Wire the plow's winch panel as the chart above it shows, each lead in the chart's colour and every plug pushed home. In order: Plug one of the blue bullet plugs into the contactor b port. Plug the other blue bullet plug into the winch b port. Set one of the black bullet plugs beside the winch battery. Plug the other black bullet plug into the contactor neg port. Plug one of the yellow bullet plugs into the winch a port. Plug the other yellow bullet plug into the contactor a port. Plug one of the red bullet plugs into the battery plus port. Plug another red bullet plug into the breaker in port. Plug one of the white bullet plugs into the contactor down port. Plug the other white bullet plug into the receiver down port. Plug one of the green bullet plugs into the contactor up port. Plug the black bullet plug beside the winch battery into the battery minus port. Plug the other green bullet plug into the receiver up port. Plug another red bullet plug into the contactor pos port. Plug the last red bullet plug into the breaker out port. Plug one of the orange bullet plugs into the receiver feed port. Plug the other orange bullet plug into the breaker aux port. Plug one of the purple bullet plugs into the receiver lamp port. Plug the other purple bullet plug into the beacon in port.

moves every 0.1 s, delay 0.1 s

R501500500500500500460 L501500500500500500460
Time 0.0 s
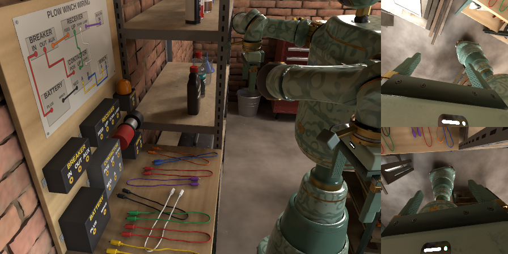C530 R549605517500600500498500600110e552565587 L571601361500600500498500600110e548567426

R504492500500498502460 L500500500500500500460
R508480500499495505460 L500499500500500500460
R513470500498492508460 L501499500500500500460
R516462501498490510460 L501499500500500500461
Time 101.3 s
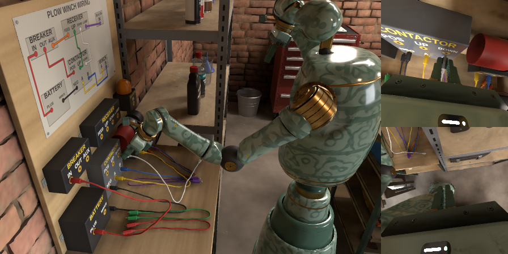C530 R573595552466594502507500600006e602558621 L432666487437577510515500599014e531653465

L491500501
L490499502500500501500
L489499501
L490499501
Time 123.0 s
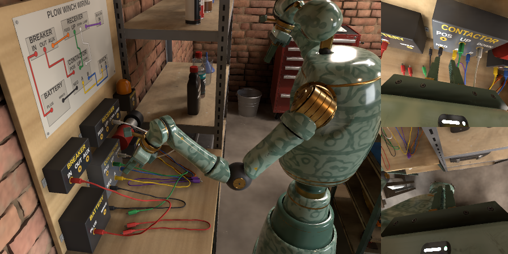C530 R573595552466594502507500600006e602558621 L440664456437578508512500599023e536659444

L493528470500495501500
L484536482500496501500
L478538494500496501500
L477536503500496501500
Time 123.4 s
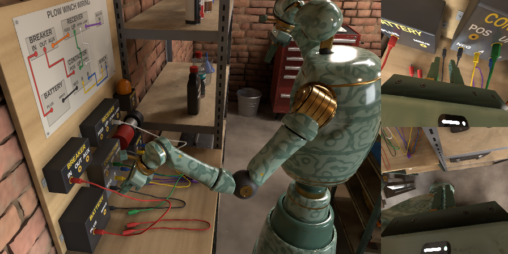C530 R573595552466594502507500600006e602558621 L433681448436577503504499600023e537659439

L480529505500497500500
L486520505500498500500
L493510503
hold
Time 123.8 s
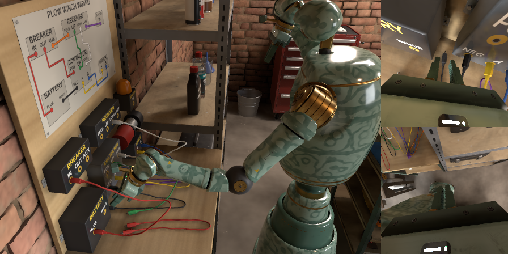C530 R573595552466594502507500600006e602558621 L428689449436577502502499600023e534657441

hold
L500499501
L499500501500500501496
L495505501
L491510501
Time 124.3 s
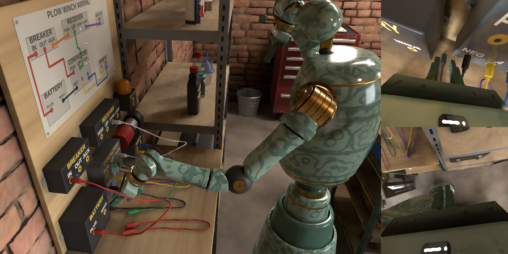C530 R573595552466594502507500600006e602558621 L427690450436577502502499600019e533656441

L493511500499500500500
L497511500
L499510500
L500509500
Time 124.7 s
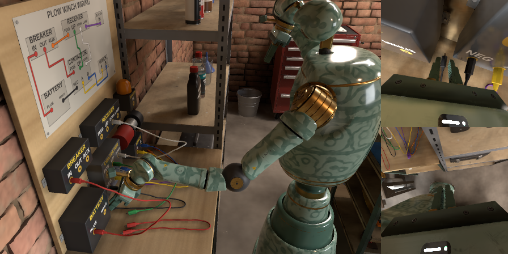C530 R573595552466594502507500600006e602558621 L424695450436577501502500600019e532655442

L501505500
hold
hold
hold
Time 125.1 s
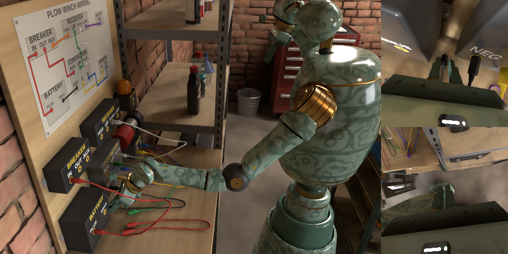C530 R573595552466594502507500600006e602558621 L425696450436577501502500600019e532655442

L500500500500500500480
hold
hold
hold
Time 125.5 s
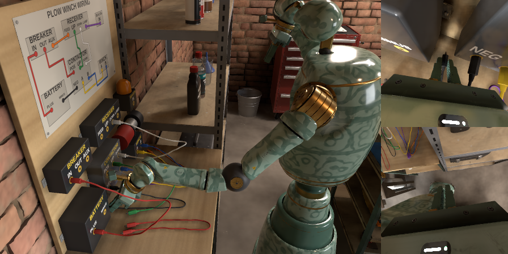C530 R573595552466594502507500600006e602558621 L425697450436577501502500600013e532655442

L505494499
L513485497
L524479494500501500500
L534478489500504500500
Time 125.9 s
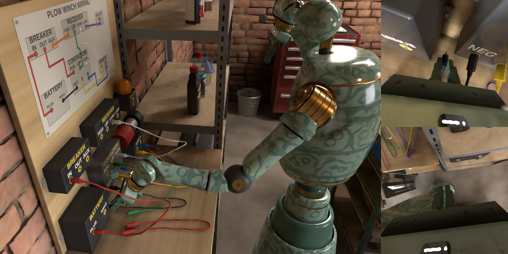C530 R573595552466594502507500600006e602558621 L428692449436576501502500600013e537659440

L537478479500506500500
L531478467500507500500e523505466
L516482463500507499500
L499490467500506499500
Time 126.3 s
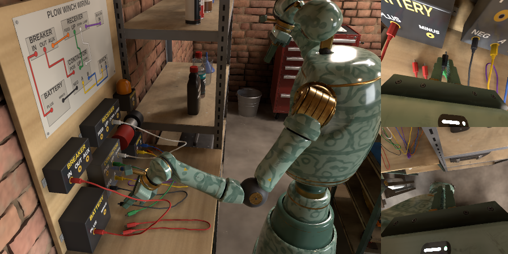C530 R573595552466594502507500600006e602558621 L442683438435576506511501599013e546662427

L487498478
L481504492500501500500
L484506500
L492503501
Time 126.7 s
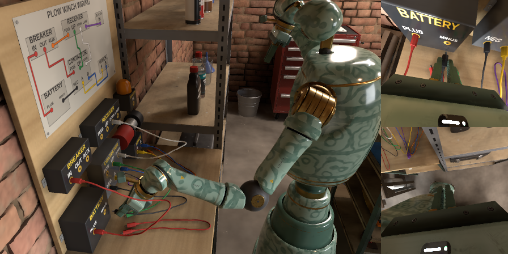C530 R573595552466594502507500600006e602558621 L436683431437577510515500599013e541657425

hold
hold
hold
hold
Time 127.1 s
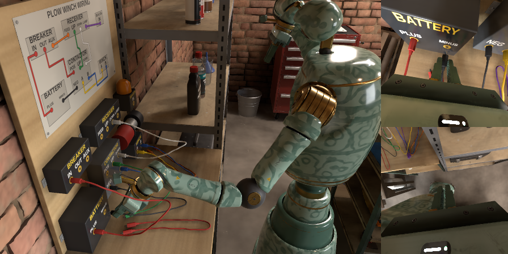C530 R573595552466594502507500600006e602558621 L435683431436577509515500599013e540657425

hold
hold
L501499501
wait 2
L500500500
L499500500
L495500500
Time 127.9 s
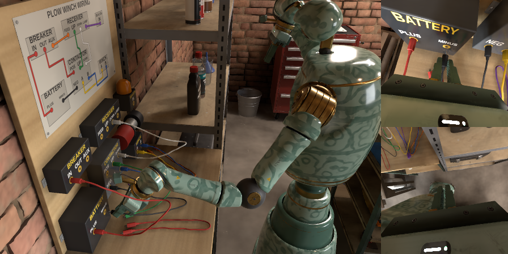C530 R573595552466594502507500600006e602558621 L435683431437577509515500599013e540657425

L492500500501500500500
L491499500
L492499501
L492499501
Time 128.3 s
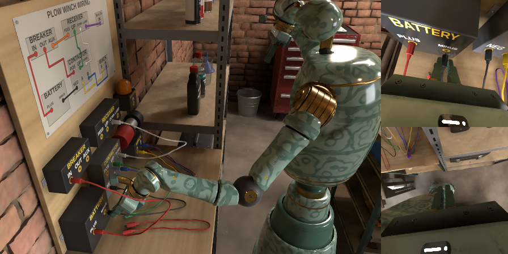C530 R573595552466594502507500600006e602558621 L431684431437577510515499599013e537655427

L491499501
L489499501
L488499501
hold
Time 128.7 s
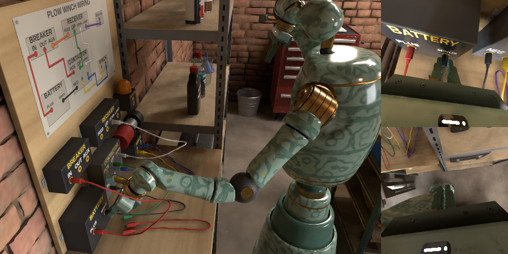C530 R574595552465594502507500600006e602558621 L429683432438578510515499599013e534653428

L492499501
hold
hold
hold
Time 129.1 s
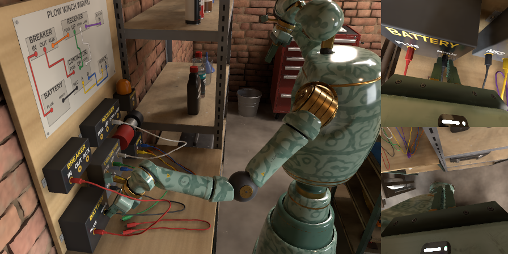C530 R574595552465594502507500600006e602558621 L429683432438578510515500599013e534652428

hold
hold
hold
hold
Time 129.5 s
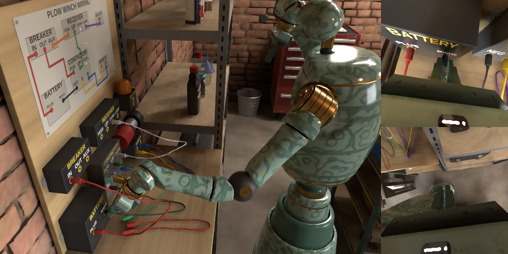C530 R574595552465594502507500600006e602558621 L429683432438578510515500599013e534652428

hold
hold
hold
hold
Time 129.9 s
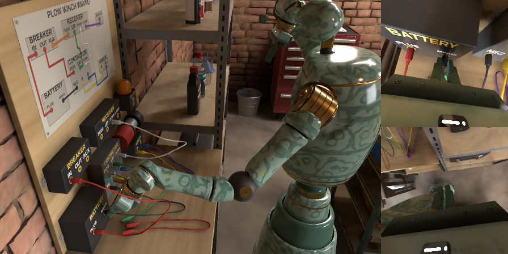C530 R574595552465594502507500600006e602558621 L429683432438578510515500599013e534652428

hold
hold
hold
hold
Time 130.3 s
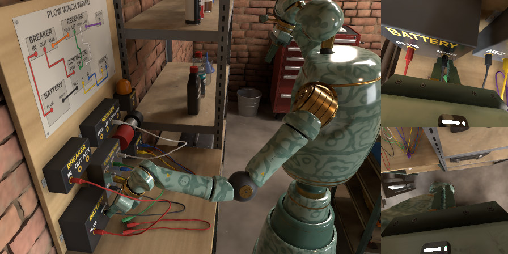C530 R574595552465594502507500600006e602558621 L429683432438578510515500599013e534652428

hold
hold
hold
hold
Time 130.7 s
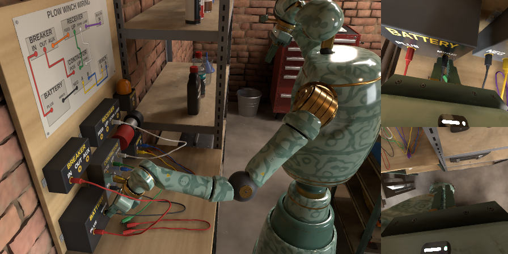C530 R574595552465594502507500600006e602558621 L429683432438578510515500599013e534652428

L496499500
L500499500
L501499500
L501499501500500501510
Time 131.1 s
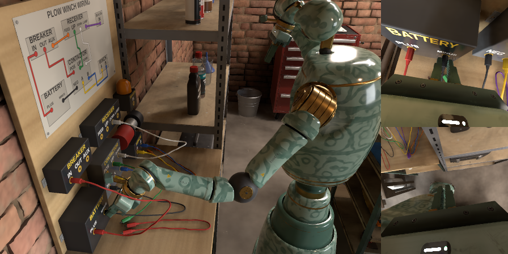C530 R573595552466594502507500600006e602558621 L429683432437577510515500599013e535654427

hold
L501500500
hold
L502498499
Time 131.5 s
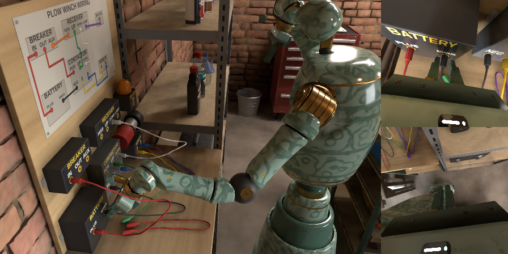C530 R573595552466594502507500600006e602558621 L429683432437577510515500599023e535654427

L510492498
L519487498500500499500
L522485501500499499500
L522486504500496499500
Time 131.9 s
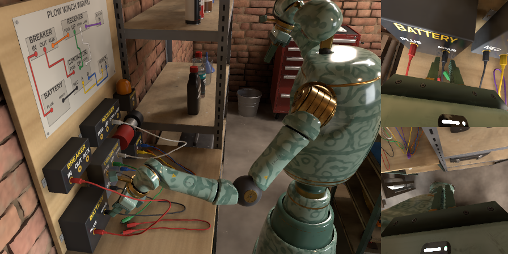C530 R573595552466594502507500600006e602558621 L435679431437577509514500599023e540656425

L519491508500490499500
L515495510500485499500
L512498513500483500500
L511500513500482500500
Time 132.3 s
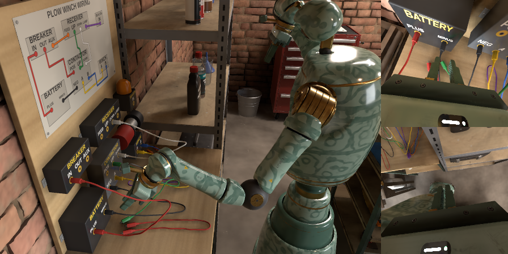C530 R573595552466594502507500600006e602558621 L443676435437578499498500600023e544661430

L508503511500482500500
L505505508500482501500
L502508505500482501500
L500512501500483500500
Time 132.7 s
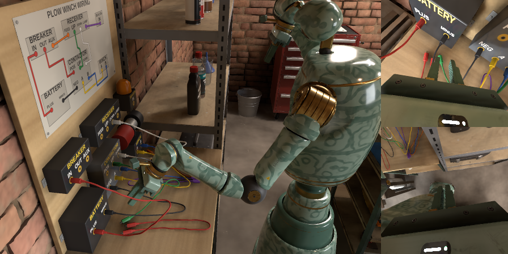C530 R573595552466594502507500600006e602558621 L446678439439577481470499595023e544664441

L497516498499483500500
L494518496500482500500
L494518495500483501500
L495515496499486501500
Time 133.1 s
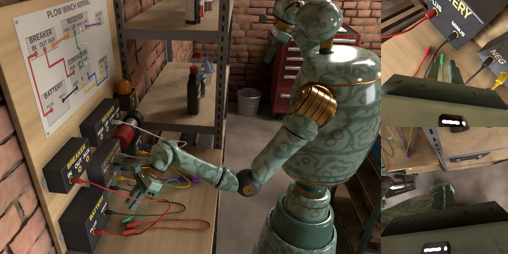C530 R573595552466594502507500600006e602558621 L444685438447577466446499584023e541663447

L497509498499491500500
hold
hold
hold
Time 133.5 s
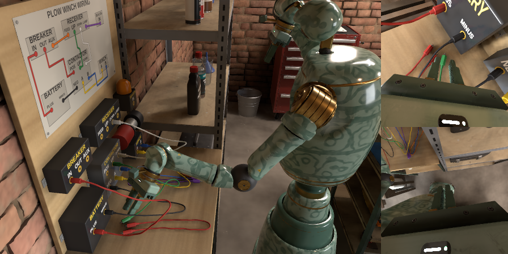C530 R573595552466594502507500600006e602558621 L442689437451577459437500577023e540662449

hold
L495505496501502500496
L491511493501504500500
L493512494
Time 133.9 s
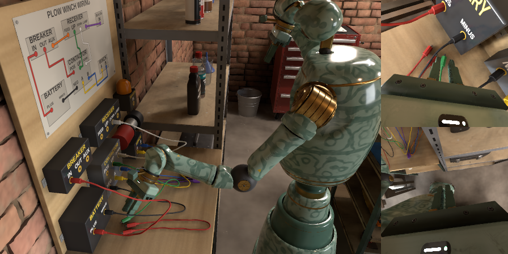C530 R573595552466594502507500600006e602558621 L440691436449577461439500579019e539661447

L497511497
L500511499
L501510500
L500505500
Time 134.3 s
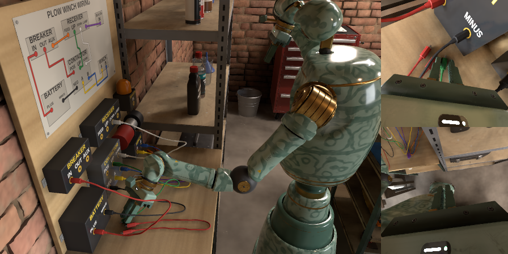C530 R573595552466594502507500600006e602558621 L440696435449577462439500580019e539661446

L500502500
hold
L500500500500500500481
hold
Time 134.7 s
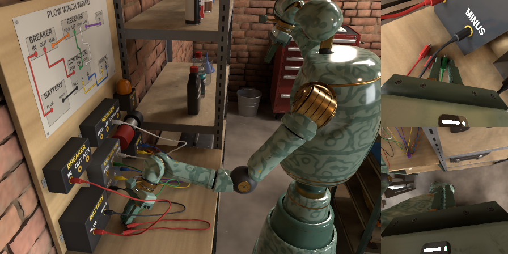C530 R573595552466594502507500600006e602558621 L440697435449577461439500580014e539661446

hold
L500500500
L501498500
L503489502500501500500
L507477505500502500500
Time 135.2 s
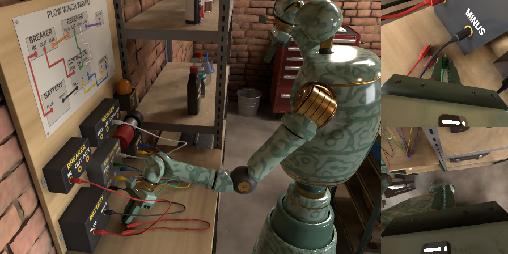C530 R573595552466594502507500600006e602558621 L441693436449577462440500580013e539662446

L516469510500506500500e511509501
L523463513500511500500e517512499
L521457513500514500500e512508502
L515454513500514500500e502501506
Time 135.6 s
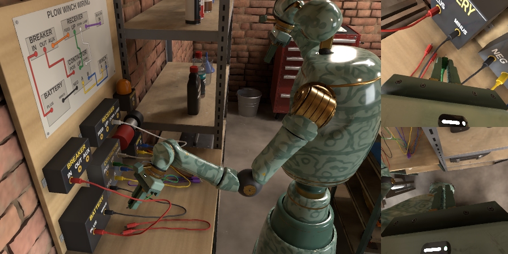C530 R573595552466594502507500600006e602558621 L448679440443577470453499588013e545666447

L507453513499513500500e492495509
L501450512499514500500e483489512
L498449512500514499500e478485514
L498449512500514500500
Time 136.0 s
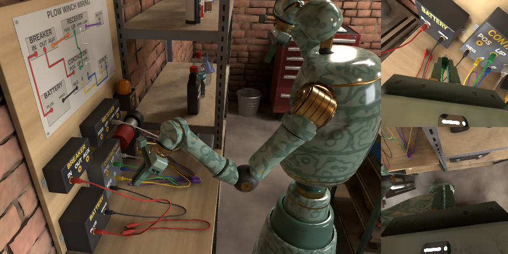C530 R573595552466594502507500600006e602558621 L449657446438577483472500596013e538661452

L498450513500514500500
L497452517500514500500
L495457526500514500500
L492464534500514500500
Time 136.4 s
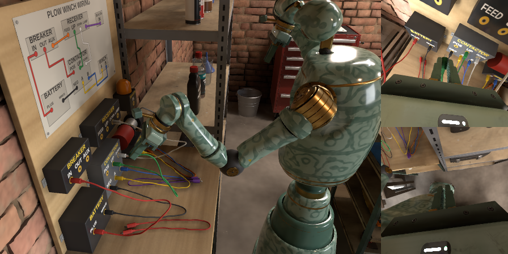C530 R573595552466594502507500600006e602558621 L448636454436577497494499600013e528651462

L489473541500514500500e485477516
L486481543500514500500
L481492534500510500500
L477501523501505501500
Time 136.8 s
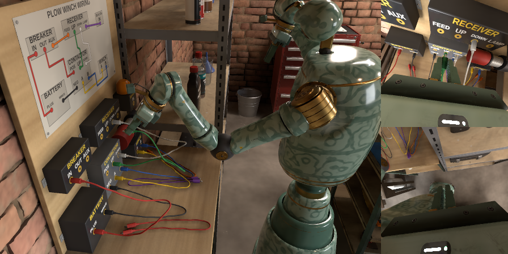C530 R573595552466594502507500600006e602558621 L441628472437577508513500599013e522641467

L476506513501503501500
L479508505
L488506501
hold
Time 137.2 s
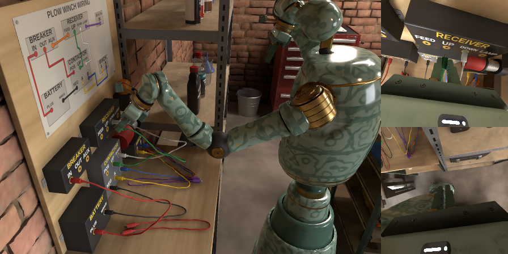C530 R573595552466594502507500600006e602558621 L433631475437577511516499599013e519638463

L500501499
hold
hold
hold
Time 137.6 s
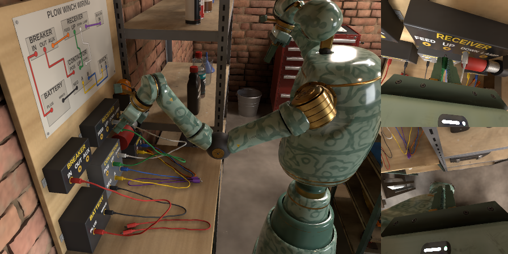C530 R573595552466594502507500600006e602558621 L433631475437577511516499599013e519639463

L496499500500499502500
L491499501500499504500
L490500502
L491500501
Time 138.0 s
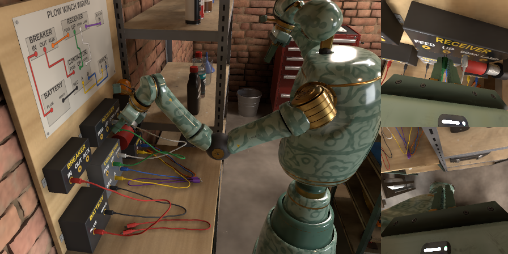C530 R573595552466594502507500600006e602558621 L429631476434574510515500599013e519638461

L492499501
L492499501
L491499501501500501500
L489499501
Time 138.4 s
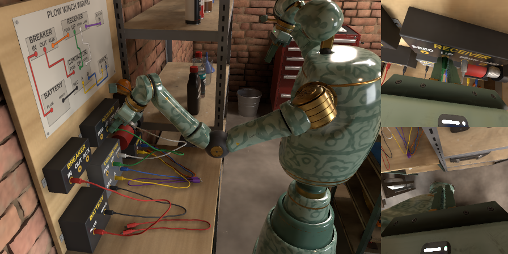C530 R573595552465594502507500600006e602558621 L427631476435575510515500599014e517636461

hold
L492499500
hold
hold
L497499500
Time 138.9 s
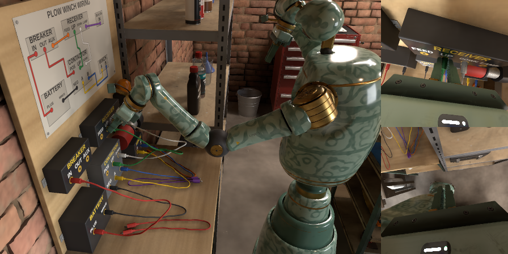C530 R574595552465594502507500600006e602558621 L427631476435575510515500599013e517635461

L501499499
L502499499
L501499499500500501510
hold
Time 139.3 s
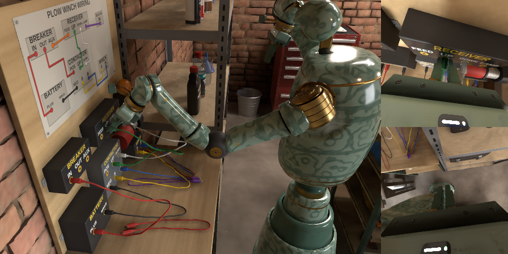C530 R573595552466594502507500600006e602558621 L427631476434574511515499599016e518637461

L501499500
hold
L502499500
L511492498
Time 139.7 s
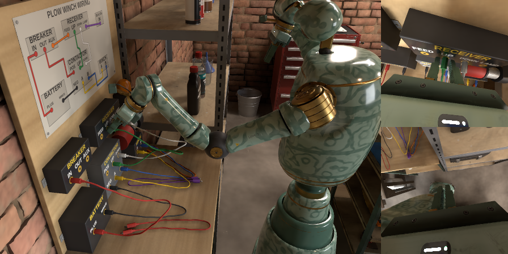C530 R573595552466594502507500600006e602558621 L427631476434574511515500599023e518637461

L520486495500500499500
L524486488500498498500
L525491479500496498500
L523502466500494499500
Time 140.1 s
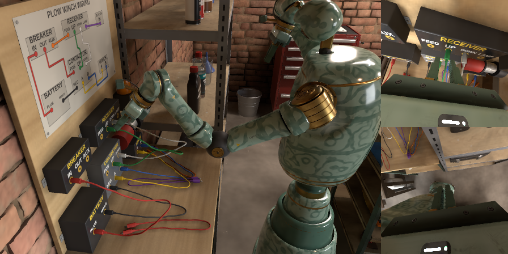C530 R573595552466594502507500600006e602558621 L438626469434575509512499599023e520639464

L520513455499492499500e510519486
L517520451499491499500
L515525452500490499500
L513533460500490499500
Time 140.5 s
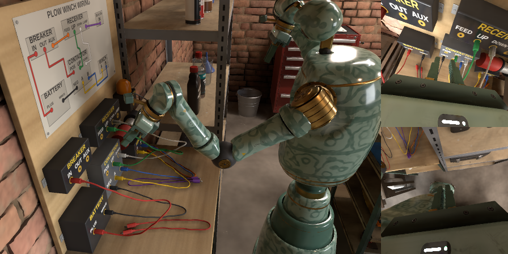C530 R573595552466594502507500600006e602558621 L445635449434575499498499600023e525648457

L511540467500490499500
L508546476500490499500
L505549483500491499500
L504550486500491499500
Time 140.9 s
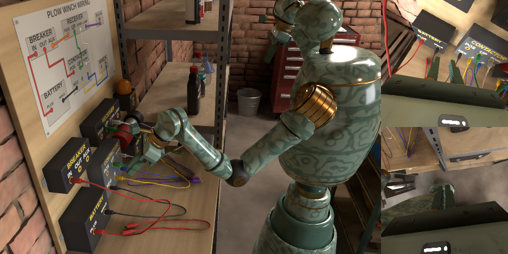C530 R573595552466594502507500600006e602558621 L448653440436576491485499599023e536660448

L504550485499491500500e527518480
L504545481499494500500e524513478
L504539475500496500500e520509478
L503532471
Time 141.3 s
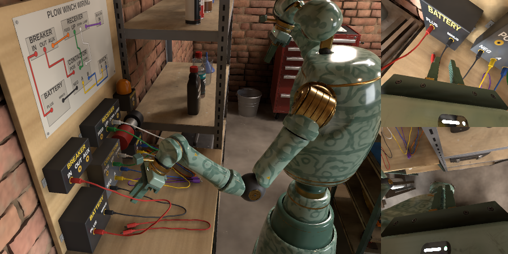C530 R573595552466594502507500600006e602558621 L449674431438577484475500597023e547666439

L502530470
L501527479
L501527491
L500522505
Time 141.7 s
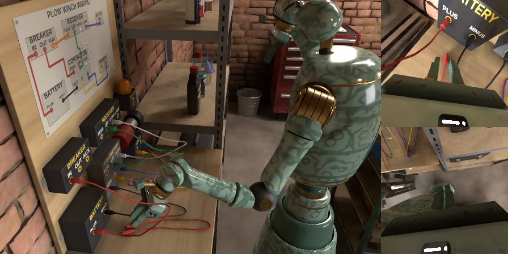C530 R573595552466594502507500600006e602558621 L450687422438577484474500597023e552667432

L498515515
L497508520
L497502521
L498500514
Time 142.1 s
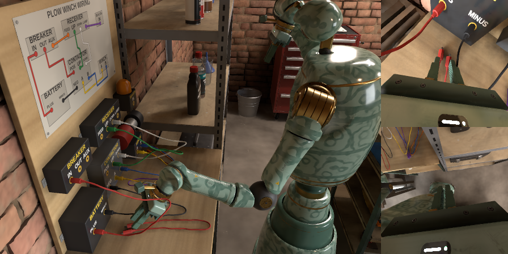C530 R573595552466594502507500600006e602558621 L448691429438577484474500597023e552668436

L500499504
hold
hold
hold
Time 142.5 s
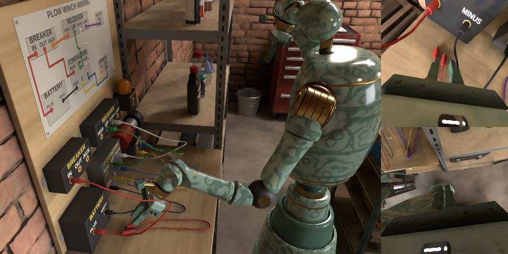C530 R573595552466594502507500600006e602558621 L448691430438576484474500597023e552668436

hold
hold
hold
hold
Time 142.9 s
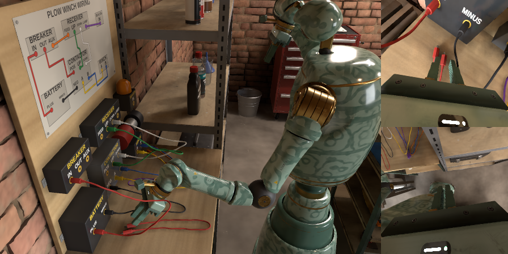C530 R573595552466594502507500600006e602558621 L448691430438577484474500597023e552668436

hold
hold
L496505499500499500495
L492510498500498500500
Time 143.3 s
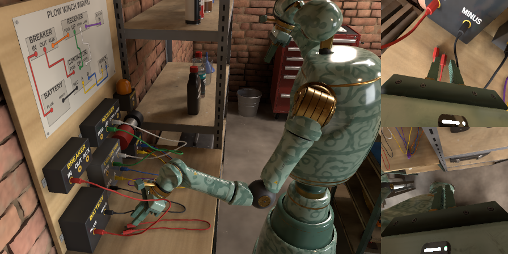C530 R573595552466594502507500600006e602558621 L448692430438577483474500596018e552668437

L493511499
L497510500
L500506500
hold
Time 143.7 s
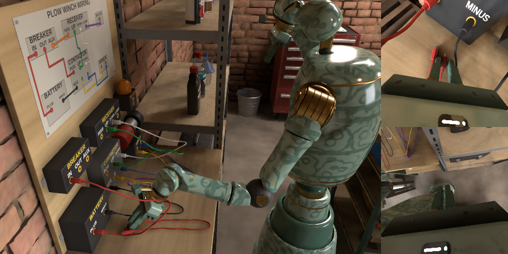C530 R573595552466594502507500600006e602558621 L446697430438577482473500596018e551667437

L501500500
L501500500500500500481
hold
hold
